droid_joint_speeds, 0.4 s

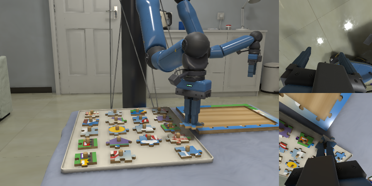R joints 41 23 86 0 -108 -125, 446 -539 64, 0 -1 -100, 99 -11 0, 11. L joints 28 17 97 0 -113 -28, 473 427 73, 0 0 -100, 0 -100 0, 94. Torso joints 327. Base. Camera 698 -1242 322, -52 82 -24, 85 53 0

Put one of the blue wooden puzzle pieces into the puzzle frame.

[-0.44, -0.28, 0.35, 0.01, -0.06, 0.39, 1.00, 0.00, 0.00, 0.00, 0.00, 0.00, 0.00, 0.00, 0.000, 0.000, 0.000, 0.000]
